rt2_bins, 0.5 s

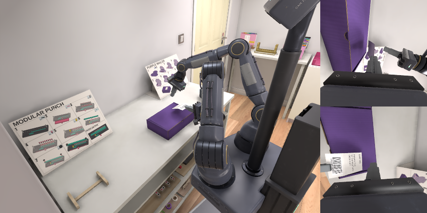R 589 -62 1007, 30 15 -94, 94 14 32, 0. L 459 -71 961, 99 3 -13, 13 8 99, 0. Base. Camera -223 629 1594, 69 -49 -54, -61 -79 -6

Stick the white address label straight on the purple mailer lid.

0 134 117 100 99 184 124 255 153 174 126 140 132 150 255 128 128 128
